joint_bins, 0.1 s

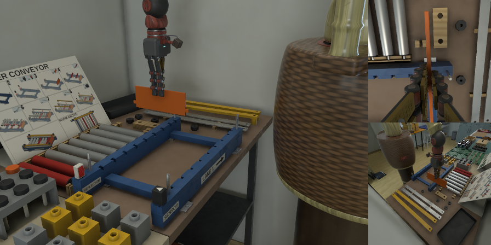R joints -15 36 32 82 0 30 -8, 618 160 173, 1 0 -100, 39 -92 0, 5. Torso joints 413. Base. Camera -318 766 487, 74 -56 -36, -61 -79 -2

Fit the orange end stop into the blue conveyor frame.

131 120 133 139 128 121 125 0 128 128 128 128
